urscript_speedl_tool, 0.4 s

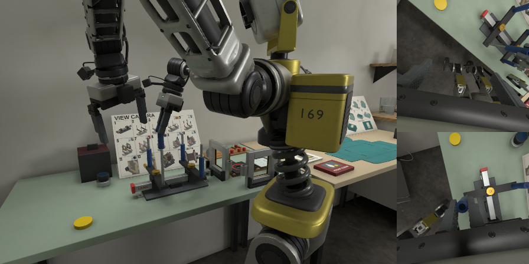R -126 176 734, -30 94 -15, -44 0 90, 19. L -186 128 559, 3 97 26, 59 -23 77, 110. Base. Camera 450, 0 24 97, 100 1 0

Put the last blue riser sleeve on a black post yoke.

speedl(in_tool([-0.010, 0.001, 0.017, 0.00, 0.00, 0.00]), a=5) # right
rq_move(255) # right
speedl(in_tool([0.000, 0.000, 0.000, 0.00, 0.00, 0.00]), a=5) # left
rq_move(0) # left
set_base([0.000, 0.000, 0.000])
